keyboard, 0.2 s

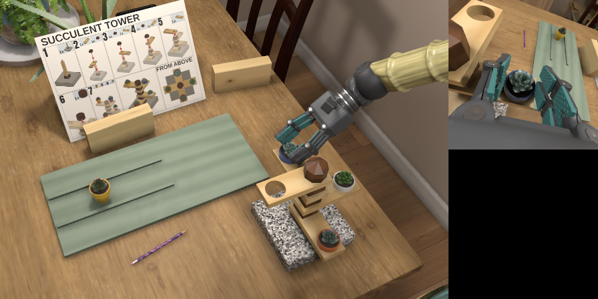R 175 908 746, -73 58 -35, -43 0 90, 51. Camera 1123, 2 78 63, 100 -2 0

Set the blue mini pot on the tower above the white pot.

> d1 z13
